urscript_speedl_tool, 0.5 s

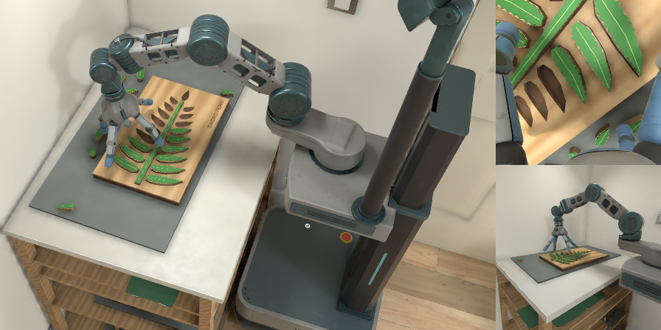R -227 1422 1117, 20 98 -8, -91 22 36, 160, tips 0 -93 157, 124 0 139, 0 93 157, -124 0 138. Base. Camera 1491, 6 81 59, 100 -8 0

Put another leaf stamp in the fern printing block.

speedl(in_tool([0.018, 0.102, -0.040, -0.23, 0.01, 0.06]), a=5)
rq_move(59)
set_thumb([0.000, 0.045, 0.000])
set_index([0.000, 0.000, 0.000])
set_middle([0.000, -0.045, 0.001])
set_ring([0.000, 0.000, 0.000])
set_base([0.000, 0.000, 0.000])
